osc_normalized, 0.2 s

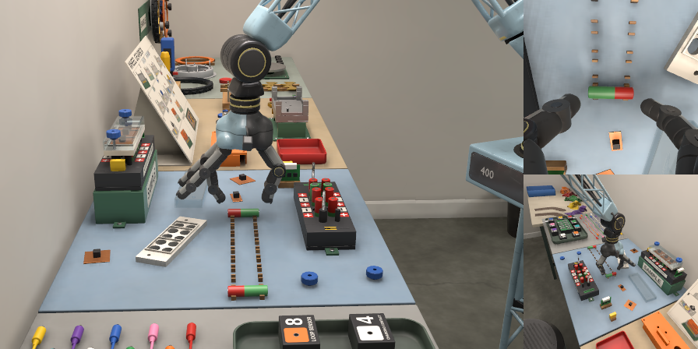R 591 -295 55, 1 -2 -100, 93 -36 2, 73, tips 0 -49 176, 30 123 159, 0 47 178, -30 125 157. Camera 1044 862 558, -37 -86 -35, -92 39 0

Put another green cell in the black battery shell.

[0.004, -0.008, -0.022, 0.007, -0.008, 0.014, 0.02, 0.000, 0.000, 0.000, 0.000, 0.000, 0.000, 0.000, 0.000, 0.000, 0.000, 0.000, 0.000]
